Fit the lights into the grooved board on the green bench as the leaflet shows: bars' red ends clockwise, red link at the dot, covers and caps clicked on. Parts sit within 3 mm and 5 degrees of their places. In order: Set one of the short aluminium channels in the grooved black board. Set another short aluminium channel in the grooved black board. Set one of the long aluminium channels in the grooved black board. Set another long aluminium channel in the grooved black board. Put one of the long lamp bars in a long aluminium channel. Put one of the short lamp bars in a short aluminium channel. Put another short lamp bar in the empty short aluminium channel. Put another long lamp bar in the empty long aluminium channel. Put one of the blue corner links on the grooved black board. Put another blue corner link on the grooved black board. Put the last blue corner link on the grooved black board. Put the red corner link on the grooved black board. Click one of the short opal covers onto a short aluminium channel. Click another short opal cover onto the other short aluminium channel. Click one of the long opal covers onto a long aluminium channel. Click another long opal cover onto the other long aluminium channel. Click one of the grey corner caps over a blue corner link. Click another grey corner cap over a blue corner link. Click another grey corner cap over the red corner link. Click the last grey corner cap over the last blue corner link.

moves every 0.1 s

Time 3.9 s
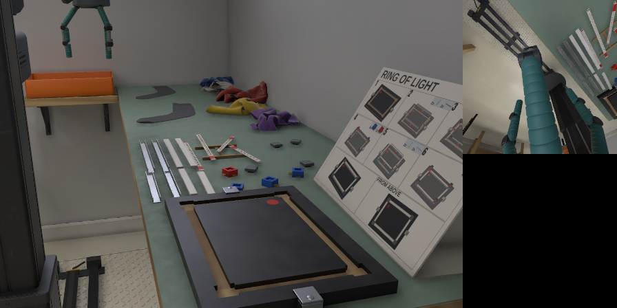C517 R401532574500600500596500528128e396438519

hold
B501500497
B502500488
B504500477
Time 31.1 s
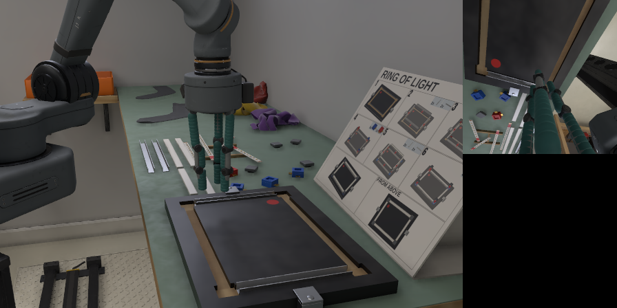C517 R493576443501600499482500402032e445473465

R471500557501484501500
R471500557500484501500
R470500558500483501500
R470500558501483501500
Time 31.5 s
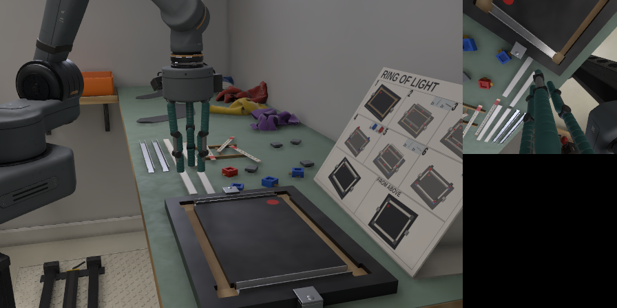C517 R479576468501600499508499400032e430469477

R470500558501484501500
R471500557501484501500
R470500558501483501500
R470500559501483501500
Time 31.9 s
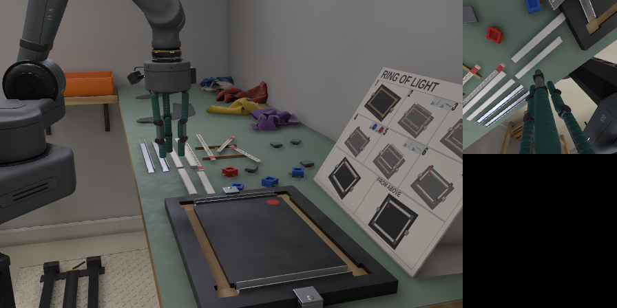C517 R463576496500600499536499407032e417468485

R470501558501484501500
R471501558501484500500
R471500558501483500500
R471500558501483501500
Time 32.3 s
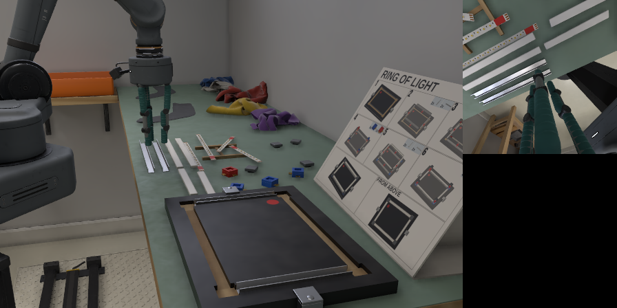C517 R449576520500600499558499419032e409468493

R472504554501484501500
R475510549502486500500
R483517536502490500500
R490522522501494500500e502512518
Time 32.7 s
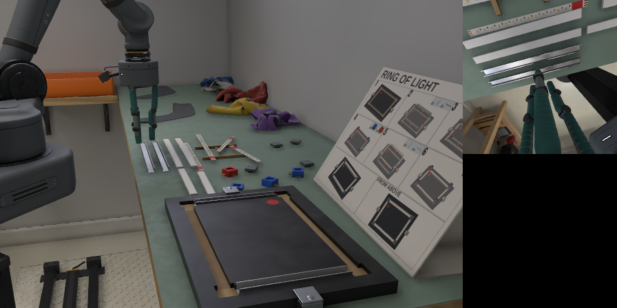C517 R439582538500600499572499431032e407472503

R497518511
R500510503
R501503500
hold
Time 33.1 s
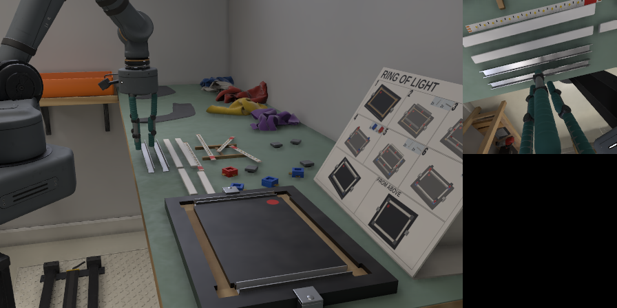C517 R438585540500600500573499431032e407474506

hold
R502505500501499501500
R503510500
R502512500
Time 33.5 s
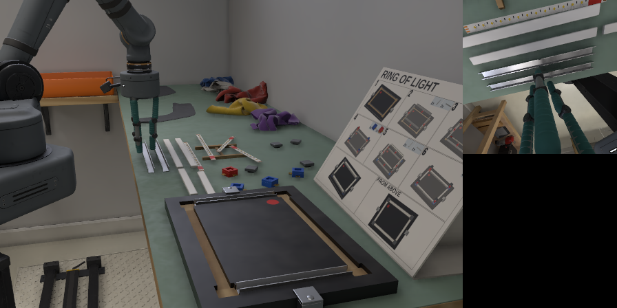C517 R439588540499600500573501432032e409475507

R501511500
R500507500
R500503500
hold
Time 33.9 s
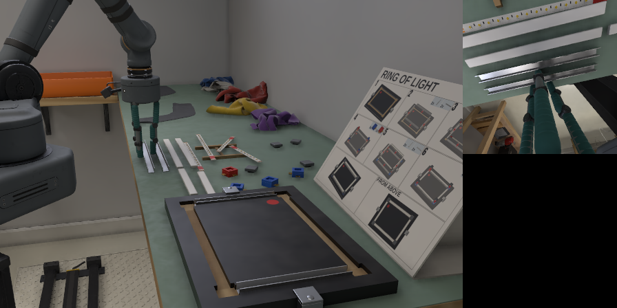C517 R439591540499600501573501432033e410476508

hold
hold
R500500501500500500486
hold
R500500500
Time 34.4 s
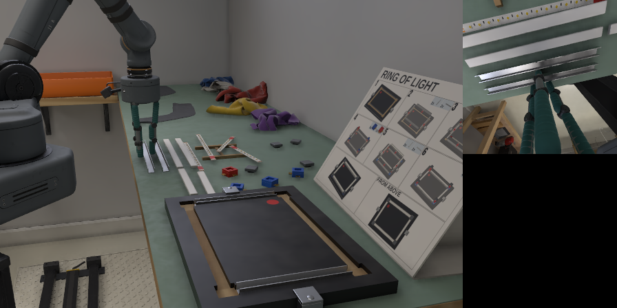C517 R439591540499600501573501432028e410476508

hold
hold
hold
hold
hold
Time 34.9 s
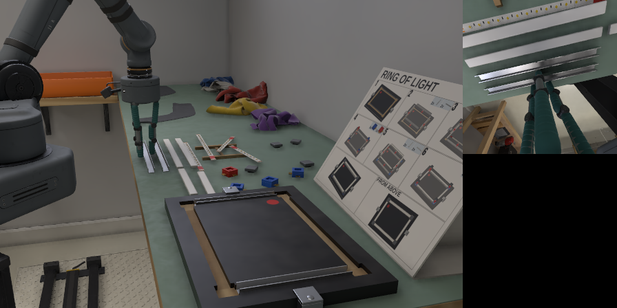C517 R439591540499600501573501432026e410476508

R500489500
R501478499
R503469493
R506467484
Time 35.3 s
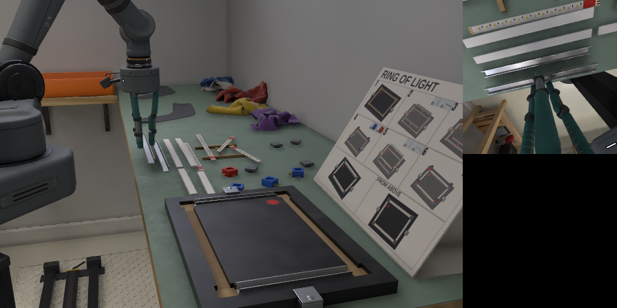C517 R440582539500600501573501432026e408473504

R512477470499500501500
R517489457499500502500
R521497449499501502500
R523500445498500502500
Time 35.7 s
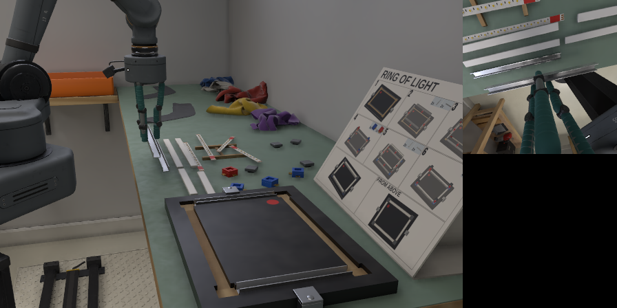C517 R446576526498600501573502432026e408469494

R523500444498500502500
R524500444498500502500
R524501443498500502500
R523501443
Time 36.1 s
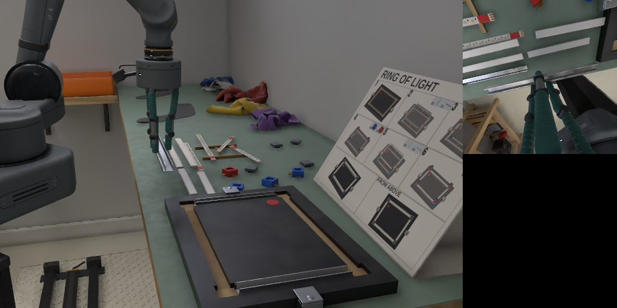C517 R458576499495600500573504432026e415467486

R522500443498500501500
R522500443498500502500
R521500443
R520500443498500502500
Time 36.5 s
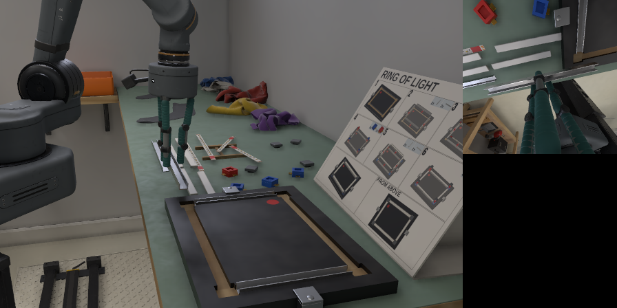C517 R468576474493600499573505432026e426468479

R518500443
R518500442499500501500
R518500442499500501500e526509475
R518500442498500502500e527510473
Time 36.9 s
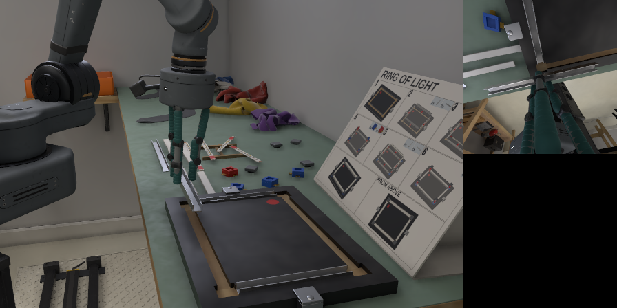C517 R477576449490600499573506432026e438470469

R516500443
R518501443498500501500
R517504445
R515508452499500501500
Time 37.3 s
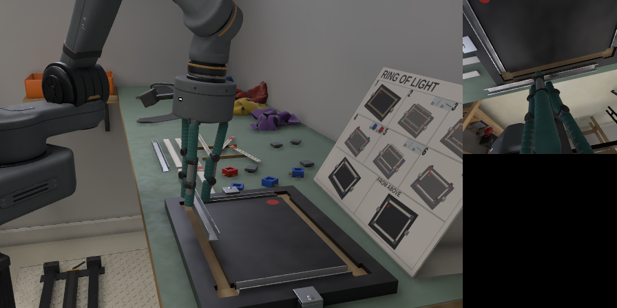C517 R485577425487599497573507432026e451474455

R510514465
R507519479
R504515491
R501508498
